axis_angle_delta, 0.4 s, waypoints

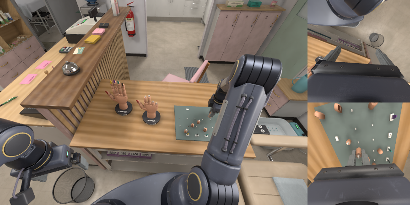R 408 -493 77, 1 0 -100, -90 43 -1, 16. L 221 213 292, 0 0 -100, 0 100 0, 110. Camera 47 -23 738, 63 -18 -76, -27 -96 0

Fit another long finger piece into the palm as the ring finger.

right position: 3.9 11.1 8.6; rotation: -0.09 0.99 -0.09 0.1; gripper: 0.0
left position: 0.0 0.1 0.0; rotation: -0.96 -0.21 -0.20 0.1
